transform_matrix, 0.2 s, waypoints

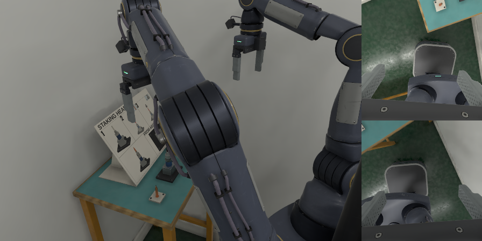R 398 -205 468, 0 0 -100, 0 -100 0, 110. L 412 177 464, 0 0 -100, 0 -100 0, 110. Base. Camera -71 498 736, 67 -57 -47, -67 -74 -5
right matrix: 1.000 -0.001 -0.003 0.398 -0.001 -1.000 -0.001 -0.205 -0.003 0.001 -1.000 0.468; gripper: 0.110
left matrix: 1.000 0.000 -0.004 0.412 0.000 -1.000 0.000 0.177 -0.004 0.000 -1.000 0.464; gripper: 0.110
base: 0.000 0.000 0.000

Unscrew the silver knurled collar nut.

right matrix: 1.000 -0.001 -0.003 0.397 -0.001 -1.000 0.000 -0.205 -0.003 0.000 -1.000 0.469
left matrix: 1.000 0.000 -0.003 0.411 0.000 -1.000 -0.001 0.178 -0.003 0.001 -1.000 0.464
base: 0.012 0.005 0.000
